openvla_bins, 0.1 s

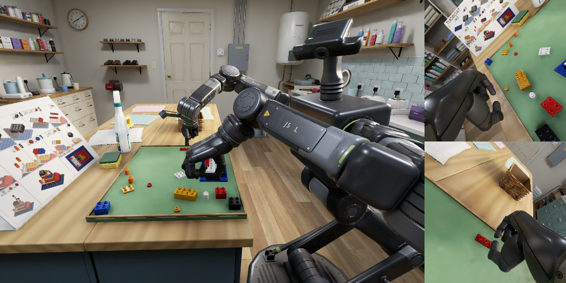R -115 13 962, -1 92 40, -11 -40 91, 0, tips 18 36 105, 19 58 107, 6 43 73, -10 41 65, -21 39 59. L -25 99 526, -6 93 36, 99 11 -10, 6, tips 17 -32 107, 18 -62 108, 6 -44 74, -9 -40 66, -21 -39 59. Base. Camera 392, 1 -94 -35

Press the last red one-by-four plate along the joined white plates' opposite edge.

128 131 129 129 128 129 2 128 128 128 128 128 128 128 128 128 128 128 129 128 128 128 128 128 128 128 128 128 16 128 128 128 128 128 128 128 128 128 128 128 128 128 128 128 128 128 128
